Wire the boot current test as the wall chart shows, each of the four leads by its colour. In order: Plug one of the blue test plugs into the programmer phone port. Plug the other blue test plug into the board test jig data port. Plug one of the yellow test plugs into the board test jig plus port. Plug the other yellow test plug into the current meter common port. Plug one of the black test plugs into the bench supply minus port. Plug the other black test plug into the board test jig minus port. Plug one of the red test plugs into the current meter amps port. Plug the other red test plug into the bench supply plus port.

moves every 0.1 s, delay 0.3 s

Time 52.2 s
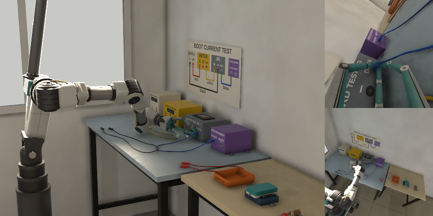C513 R537664816581519444487598515002t500486697i504502699m498502699e459602780

hold
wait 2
R501499500
R497498498
R496498498
Rm546473466
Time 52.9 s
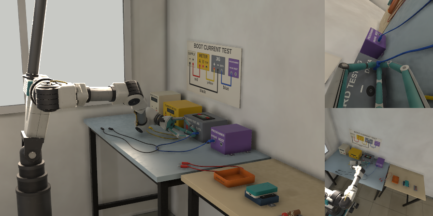C513 R537664816581520445486598516002t500486696i505501699m499502699e459603780

hold
Rt500528489i460477474m539477474
Rt500523492i465480479m534480479
Rt500525491i463479477m536478477
Rt500498499i491496496m508495496
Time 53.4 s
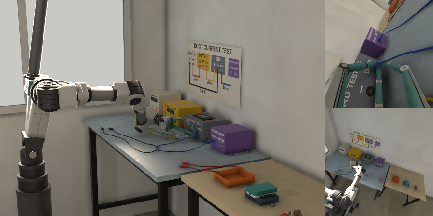C513 R537664816581520445486598516002t500485697i504502699m497502699e460602778

Rt500487499i502502500m497501500
Rt500488499
Rt500488499
Rt500499502
Rt500503502
Rt500506502m501498500
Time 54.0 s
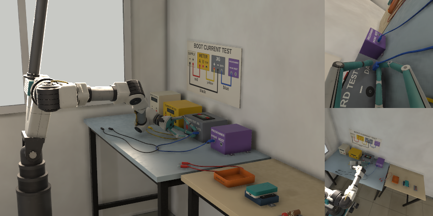C513 R537664816581520445486598516015t500472696i506503699m494504700e460601778

hold
Rm501497499
hold
hold
R493497504m500497499
R486494508
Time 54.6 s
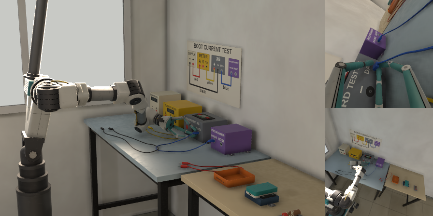C513 R537664816581520445486598516012t500477698i506503699m495503699e460602778

R476487512
R468478515501500500500m501497499
R463468513502499502500i499499500m501499500
R462463511504496504500t500499500m501502500
R463463511508490510500t500498501m500502501e510459477
R463468514512484516500t500497501e514456463
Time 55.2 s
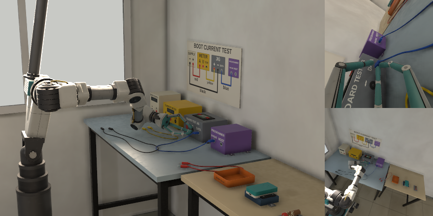C513 R528659820581521446485598517011t500477698i506504699m494501699e459598779

R463474517516478523500t500498501m500501500e516456451
R463480521518474528500
R464482523518472531500
R464484524516471533500
R465485525514470535500
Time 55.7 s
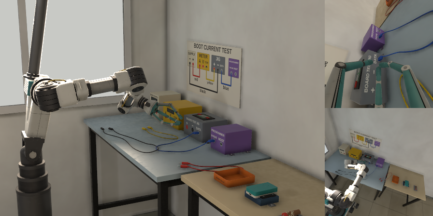C513 R515650827583546469460588525014t500474699i506503700m494503699e464582764

R467486526512470535500
R469487528510469536500
R470490531508468535500
R472497538505465533500
R474504545503463530500
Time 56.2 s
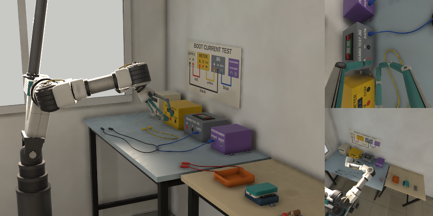C513 R502647838561579506422559518014t500474699i506503700m494503699e468576745

R475510551500461528500
R476513556497459526500
R476515558495459524500
R477516556494461521500e480523586
R479514547495468517500e476519581
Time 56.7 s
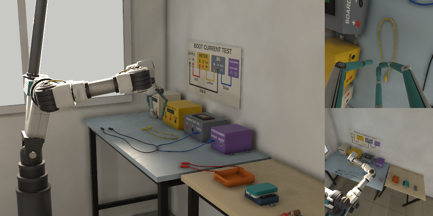C513 R489649855514595527405521477014t500474699i506503700m494503699e469580742

R483510535496476512500e475514568
R488506520497485507500e481509545
hold
hold
hold
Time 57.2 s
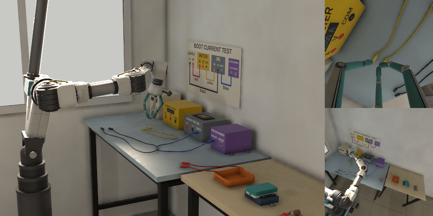C513 R479655874478596518424494436014t500474699i506503700m494503699e461589774

R499499500
hold
R499501501
R499512501500502500500
R500525501500504500500
R500536501500505500500
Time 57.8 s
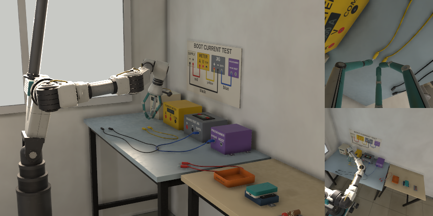C513 R478656874476596517426493433014t500474699i506503700m494503699e460589776

R500539501
R499533501e499517501
R499523500
R499512500
R498505500
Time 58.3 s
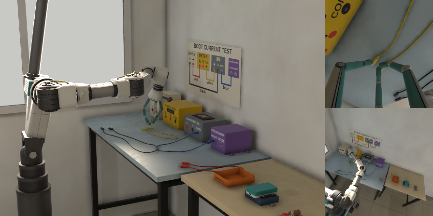C513 R479666875477596518423493437014t500474699i506503700m494503699e461596776

Rt500499501
hold
Rt500498502
Rt500497502
Rt500502500i497499500m502499500
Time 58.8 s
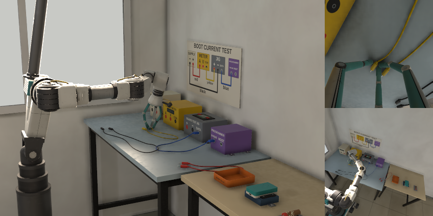C513 R479670875477596518423494437013t500474699i506503699m494503699e461596776

Rt500506500i496498500m504498500
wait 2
Rt500505500
Rt500509497i489494495m512495495
Rt500517494i478488489m523489489
Rt500523491i470483483m531484483
